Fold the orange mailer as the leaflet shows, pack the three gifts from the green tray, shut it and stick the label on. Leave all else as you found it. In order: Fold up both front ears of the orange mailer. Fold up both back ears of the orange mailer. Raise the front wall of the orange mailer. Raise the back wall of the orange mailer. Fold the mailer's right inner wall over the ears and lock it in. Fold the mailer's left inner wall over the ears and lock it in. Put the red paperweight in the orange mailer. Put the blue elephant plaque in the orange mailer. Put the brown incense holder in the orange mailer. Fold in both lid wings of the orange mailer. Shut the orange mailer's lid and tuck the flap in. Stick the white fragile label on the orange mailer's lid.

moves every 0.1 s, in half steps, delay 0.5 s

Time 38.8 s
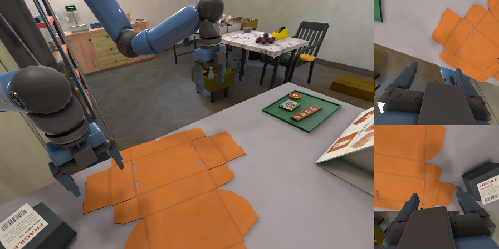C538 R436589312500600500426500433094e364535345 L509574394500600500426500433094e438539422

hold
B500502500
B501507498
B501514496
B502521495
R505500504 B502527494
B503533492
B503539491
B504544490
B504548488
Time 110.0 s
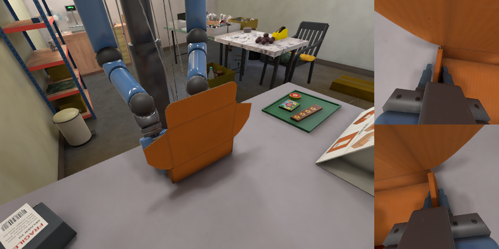C538 R469622340527584453414500450014e410553431 L522621371542583463416519450026e501552469

L518514503
L520522507
L521528508
L521530508
hold
hold
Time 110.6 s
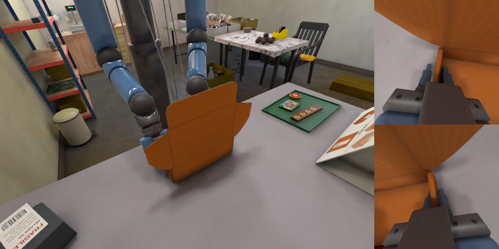C538 R470622340528584453414500449014e410553431 L522621371542582462416520449027e501551470

hold
hold
L523532507
L524536509
L524540509
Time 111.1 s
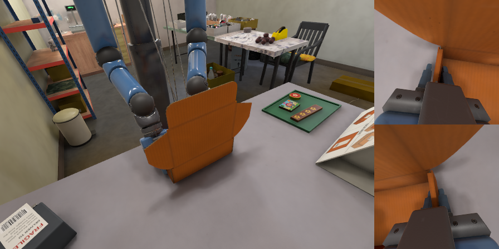C538 R470622340528584453414500449014e411553431 L522621371542582461416519449026e501551469

L525542511
hold
hold
L524544509500498496500
L520546507499498498500
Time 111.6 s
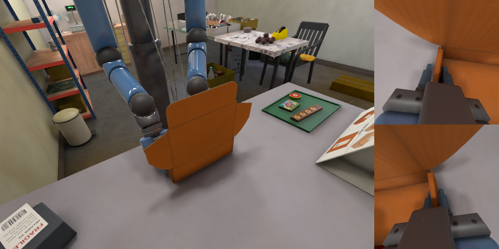C538 R470622340528584453414500449014e411553431 L522622371542582461416519449026e501551469

L519546505497500499500
L518544503
hold
L518542503495500496500
hold
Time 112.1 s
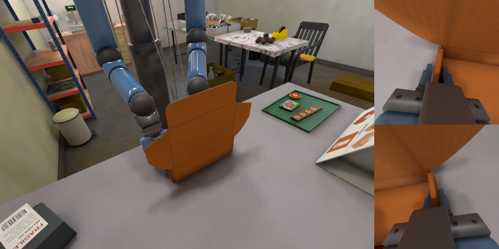C538 R470622340528584453414500449014e411553431 L522622371541582461416518449026e501551469

hold
L515536498489500502500
L509528495483500510500
L505518492479500512500
L504510491482498513500
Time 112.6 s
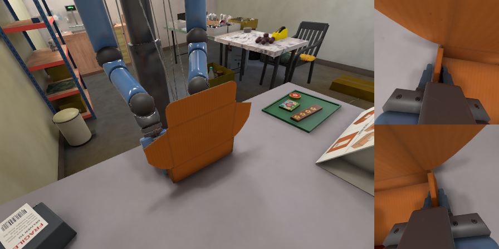C538 R470622340528584453414500449014e411553430 L522623371539584462416516449026e502551469

L506510494486500508500
hold
L508512498
hold
R498518497496500498512
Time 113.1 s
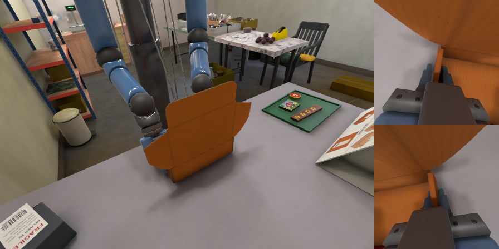C538 R470622340528584453414500449014e411553431 L520622370531585457415504448026e502552471

R497518495494500501500
R494518494491500508500
R492522491488500514500
R490526492484500516500
R493534492487498510500
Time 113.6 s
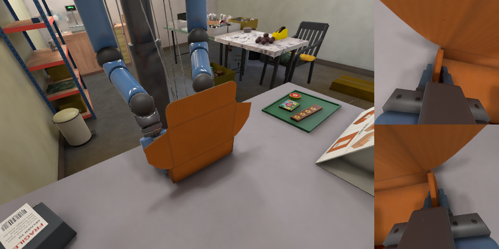C538 R470622340528584453414500449014e410553431 L520622369529584454415500447026e502552473

R497540495
R497542495
hold
hold
hold
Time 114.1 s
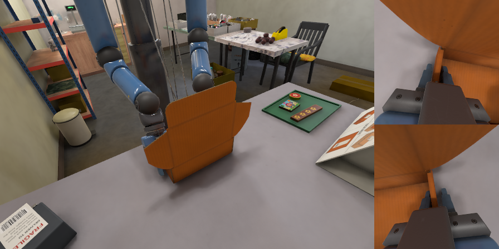C538 R468622339518583447415487450026e411553431 L520622369529584454415500447026e502552473

R509518492501500486504 L509506495497502499504
R520494491506498475500 L509494492
R517466485500500481500 L509470492
R510444489497500490500 L506446494
R502418499 L503420501
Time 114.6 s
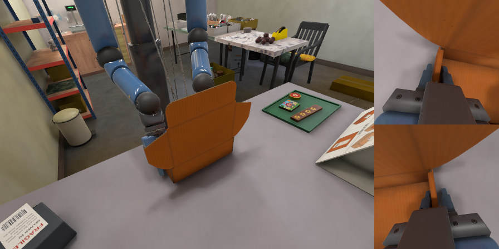C538 R468622339518584448415486449026e411553430 L520622369529584454415500447026e502552473

R497404502496496498500 L503406510500500500500
R488416500496486498500 L521422532503500501500
R481442495499474498500 L542452552504500502500
R476468491501466497500 L560480567506498503500
R478482490500464496500 L569496573508498505533
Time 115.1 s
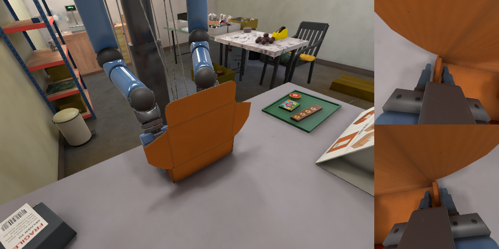C538 R472613338528584453415499448030e411554431 L522613368529583453415500448030e502553475

R476486491500464496500 L570502575508498505500
R475486494500464496500 L570502575508496505500
R474488495501464497500 L573504573510496506500
R474488495499466498500 L577504568511498507500
R473488493500466496500 L582502563511496507500
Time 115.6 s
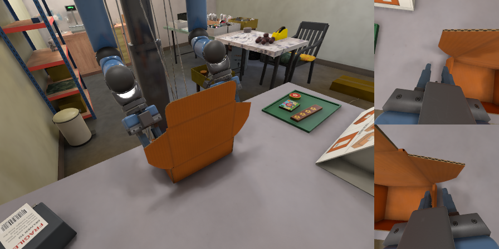C538 R467596337539582459427500431030e409553433 L532598381527586456415500447030e503553484

R473490493500464496500 L584502559513496506500
R474488495501464497500 L583502558513496506500
R474488495501464497500 L584502559514496508500
R474486495499464498500 L584502559514496508500
R476486495499466498500 L584502559513496506500
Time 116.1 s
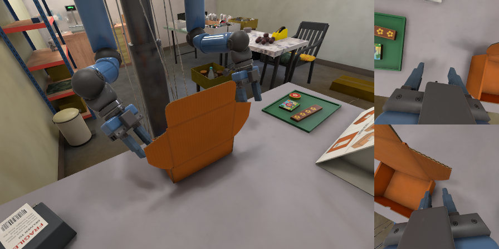C538 R460592335554580474455502411030e410553428 L552598401522591464416499445063e500553491

R483488491501466497500 L582506561513496506500
R490488487500464496500 L584510559511496507500
R500486484500464496500 L583518558509498504500
R508486479501464497500 L582524556508498502500
R520486474501464497500 L581530554505498501500
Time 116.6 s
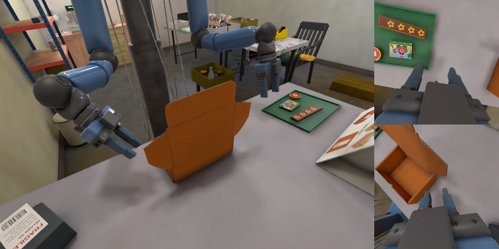C538 R452588333562579494488503401030e411552417 L575599417516596475418499443063e505553485

R529486471501466497500 L581534554
R534486471499466498500 L579536555503500501500
R534486471498466497500 L575534553504498502500
R528488476500472496500 L562528542503498501500
R519492484501482497500 L543520530
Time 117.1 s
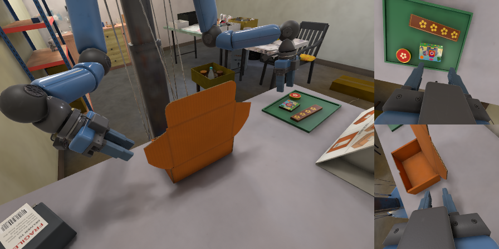C538 R452585329563576516522503403030e411548401 L598603433512598484419500441063e519551479

R509496492500490500500 L521508516502500499500
R501498497 L506500506
hold
hold
hold
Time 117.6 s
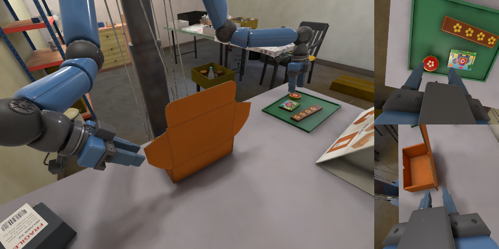C538 R460581322558574534550501413030e416537382 L618612447510598486420499440063e534547478

hold
R499498503
hold
R498498504
hold
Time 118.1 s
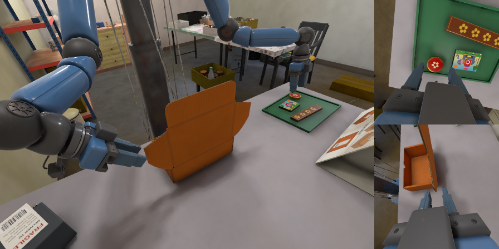C538 R461581321557574536552501415030e417535379 L619613448510599486420500440063e537546478

hold
hold
L502512499500500500503
L502522499
L502528499
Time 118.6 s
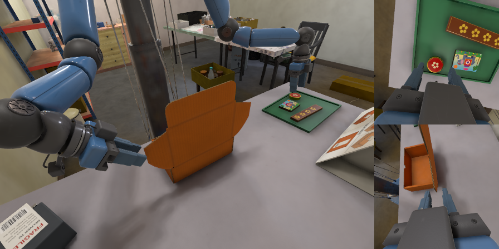C538 R461581322557574536552501415030e417536380 L619613448510599486420500440063e537546478

L502530499
L500528500
L500524500
L500518500
L500512500
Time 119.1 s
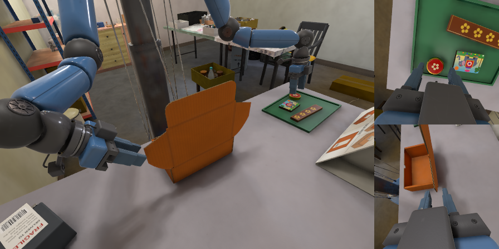C538 R461581321557574536552501415030e417536380 L620616448510599486420500440063e538545478

L500506500
hold
hold
L501500502500500500497
hold
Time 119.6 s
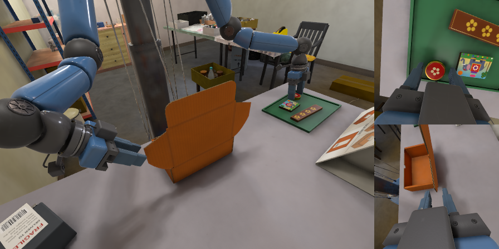C538 R461581321557574536552501415030e417536380 L620623448510599486420500440066e539545477

hold
hold
hold
L498498501500500500497
hold
L500500500500500500497
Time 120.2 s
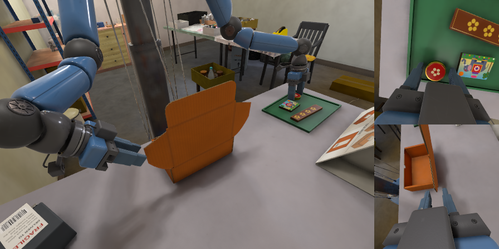C538 R461581321557574536552501415030e417536380 L620624448510599486420500440066e540544477

hold
L500500500500500500497
hold
L500500500500500500497
hold
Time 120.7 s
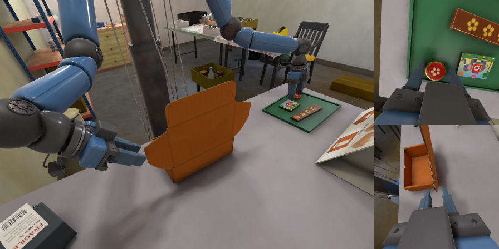C538 R461581321557574536552501415030e417536380 L620624448510599486420500440057e540544477

L500498500499500498497
hold
hold
hold
hold
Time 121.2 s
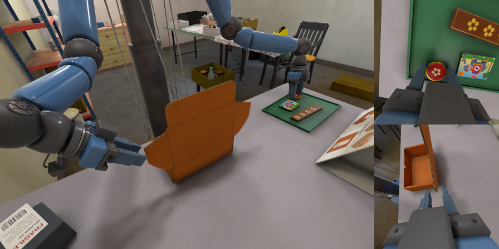C538 R461581322557574536552501415030e417536380 L620624448510599486420500440051e540544477

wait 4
L500478500
L496458498
L481440488
L461430477
L442428465500502500500
L426436453
L417448447499502503500
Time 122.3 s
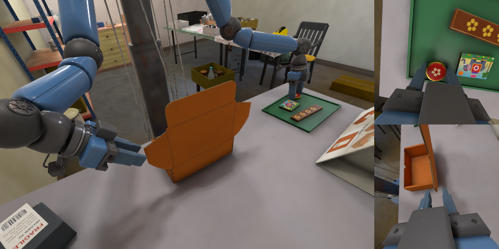C538 R461581321557574536552501415030e417536380 L620621448511598486420500440050e538545477

L414460444
L412474441500502500500
L409488440500502500500
L406496439
L406498439498504501500
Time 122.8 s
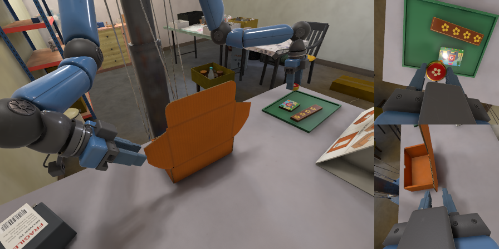C538 R461581322557574536552501415030e417536380 L608604440511598486419501441050e527549478

L406500439
L406500439
L406500439500502500500
L408500438500504500500
L408500438499504503500
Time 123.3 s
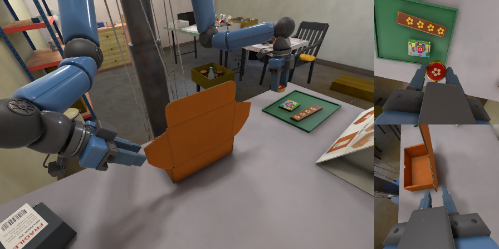C538 R461581321557574536552501415030e417536380 L584598424510598486419500442050e514552479

L407498437
L408498436498502501500
L409500433
L411500432498502501500
L413498431
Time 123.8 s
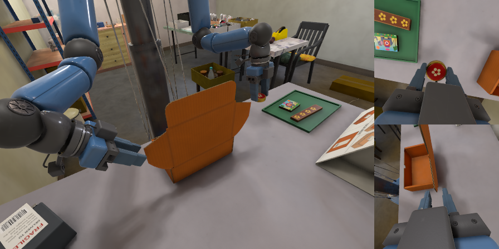C538 R461581321557574536552501415030e417536380 L555598405510598486417501445050e507553480

L413498428501502502500
L413498428501504502500
L413498428
L417502431498502501500
L432524445
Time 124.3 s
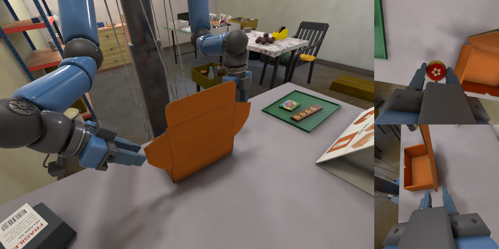C538 R461581321557574536552501415030e417536380 L531598388510598485416500446050e506552472

L450548460
L473570479
L491580493
L501574502
L503558501
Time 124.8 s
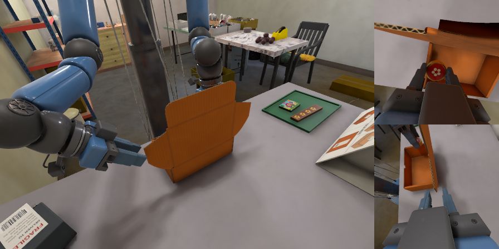C538 R461581321557574536552501415030e417536380 L510599370509599486415500448050e503548458

L503538501
L501522502500502500513
L498510501
hold
hold
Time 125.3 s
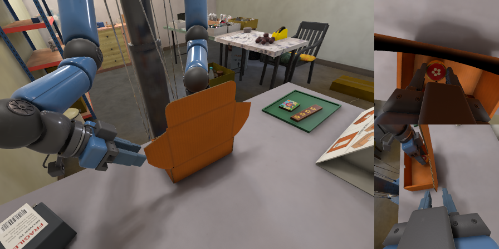C538 R461581321557574536552501415030e417536380 L502617364509599486415500448050e500546452

hold
L501500502
hold
hold
hold
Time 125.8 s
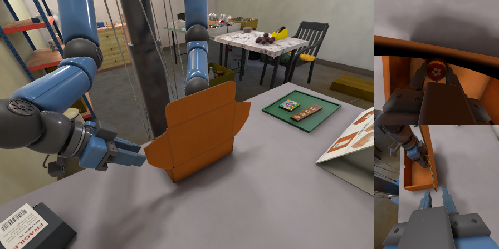C538 R461581321557574536552501415030e417536380 L502623364509599485414500449050e501545450

hold
L501472502
L501440502
L500416500
L504404502
L523414519500508500500
L544434539500518500500
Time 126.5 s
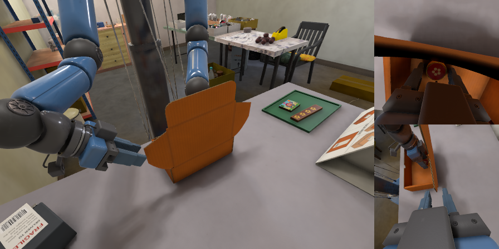C538 R461581321557574536552501415030e417536380 L503623364509599485414500449063e501545450

L564464553500526500500
L577488564500530500505
L583500569502532499500
L583502569502532499500
L581502566500532500500
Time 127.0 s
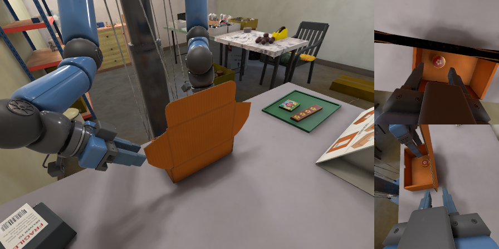C538 R461581321557574536552501415030e417536380 L506600367508598484412499452063e501547455

L580500564500534500500
L578500561501534497500
L577500555501534497500
L571500546502536499500
L567500539500536500500
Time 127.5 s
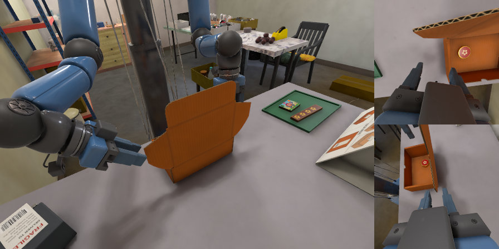C538 R461581322557574536552501415030e417536380 L527597385503598483402499480068e506551470

L563500535500536500500
L562500533502536499500
L562500533501536497500
L562500533499536498500
L562500533500536500500
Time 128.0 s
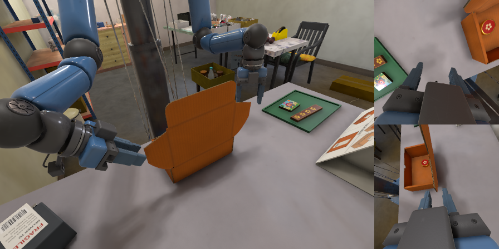C538 R461581322557574536552501415030e417536380 L548597400497598482401499513068e508552477

L564502534502536499500
L571508537502536499500
L579516539500534500500
L584528543499528498500
L585538545499522498500
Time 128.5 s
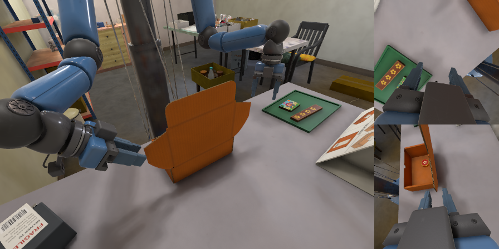C538 R461581321557574536552501415030e417536380 L565598409491598484411500546068e514552475

L584544543501518497500
L582544540501514497500
L566536533502510499500
L547526524502508499500
L524514514
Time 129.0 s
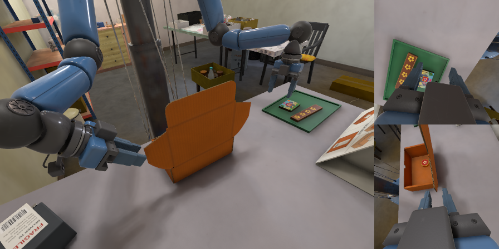C538 R461581321557574536552501415030e417536380 L586603420487598487429500570068e526549472

hold
L498498501499500498500
hold
L499502498500500500503
L502512496
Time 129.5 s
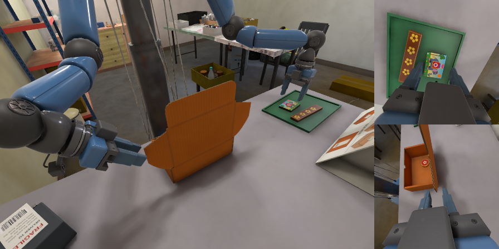C538 R461581321557574536552501415030e417536380 L604613429486598489438499578068e540543469

L504520495500498500500
L503526494
L501530495500498500500
L501528497
L500524500
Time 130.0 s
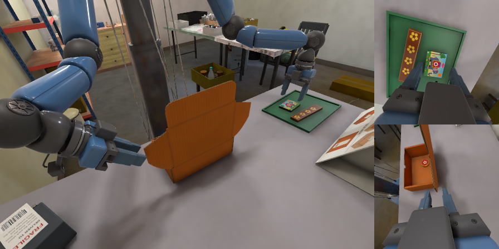C538 R461581322557574536552501415030e417536380 L604613429486598489438500578069e541543469

L501518502
L501512502
L500506500
hold
hold
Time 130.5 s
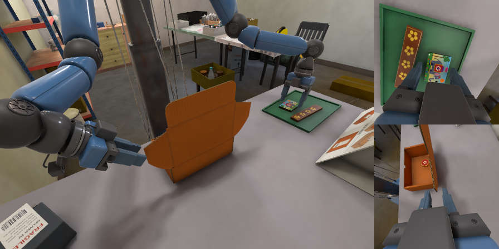C538 R461581321557574536552501415030e417536380 L605621428486598489436500577071e544541468

L500498500500500500497
hold
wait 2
L500500500500500500497
hold
L500500500500500500497
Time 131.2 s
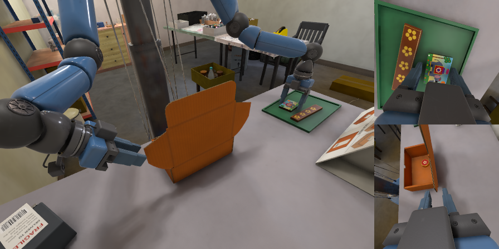C538 R461581321557574536552501415030e417536380 L605623428486598489436500577071e545540467

hold
L498500501499500498497
hold
L500500500500500500497
L501498502
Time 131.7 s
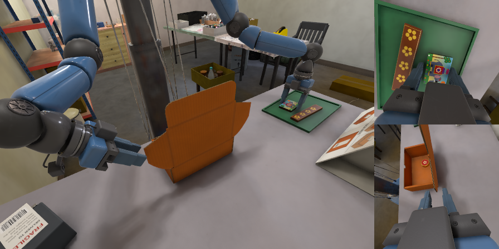C538 R461581321557574536552501415030e417536380 L605623428486598489436500577062e545540467

hold
L500500500
hold
hold
hold
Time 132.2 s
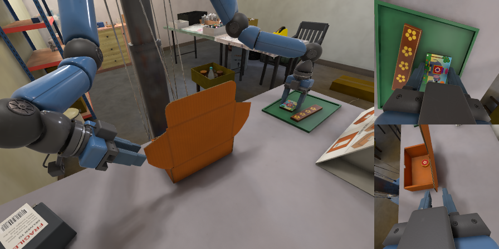C538 R461581322557574536552501415030e417536380 L605623428487598489436500577059e544540467

L500482500
L497462499500498500500
L482444492500494500500
L461434481500488500500
L442434472500482500500
L426440465501478502500
L418450460501476502500
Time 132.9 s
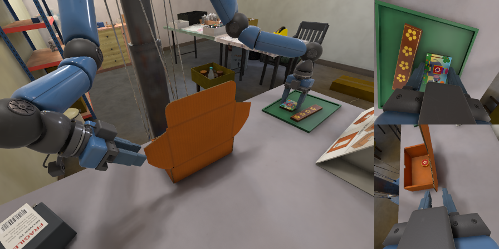C538 R461581321557574536552501415030e417536380 L605622428487598489436500577059e544541468

L414458458500472500500
L411474455498470501500
L408486455499468503500
L405494454501466502500
L405498454500466500500
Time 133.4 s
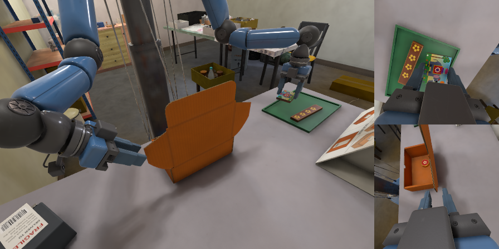C538 R461581322557574536552501415030e417536380 L593605422488599487427500568059e531547470

L408500455498466501500
L408500455498466501500
L409500452498466501500
L409500449499468503500
L414500444501470502500
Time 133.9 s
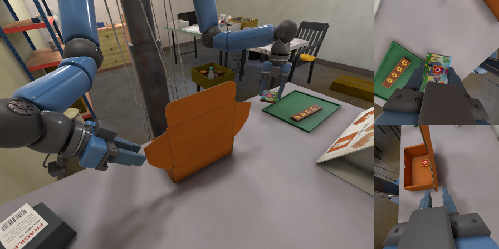C538 R461581322557574536552501415030e417536380 L569599410493599485410500544059e516551474

L416500441500470500500
L417500438498472501500
L418498437498472501500
L420498436498474501500
L420498436500474500500
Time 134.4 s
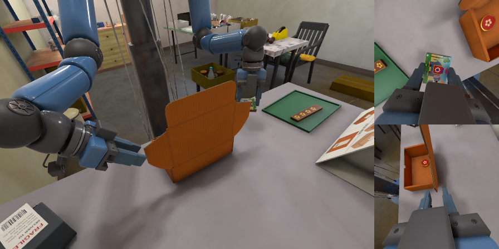C538 R461581322557574536552501415030e417536380 L543599397498599483401500513059e508552477

L420498436501474502500
L420498436498474501500
L419500434498474501500
L418500437498474501500
L418498437498472501500
